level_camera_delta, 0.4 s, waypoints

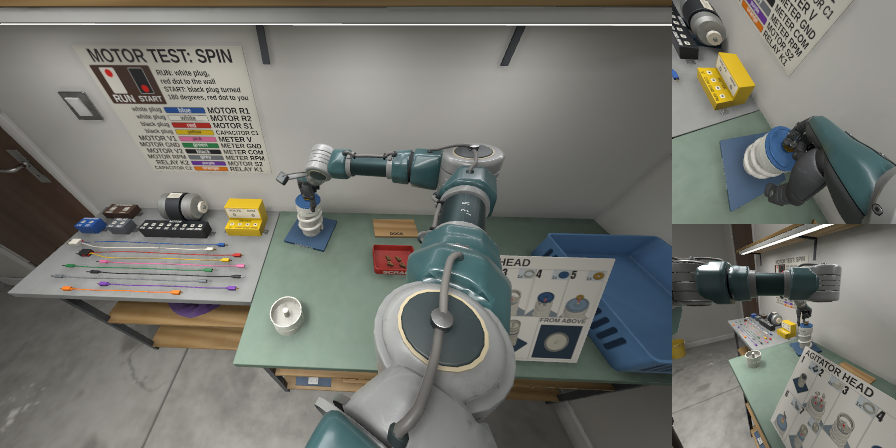R -96 486 590, 0 100 1, -45 -1 89, 44, tips 15 4 123, 15 83 124, 6 44 74, -10 41 66, -21 39 59. Base. Head -55 45. Camera 693, 0 71 70, 100 0 0

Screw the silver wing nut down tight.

R503500520500500500504t500500500i500509499m500500500r500500500l500500500 B500500500
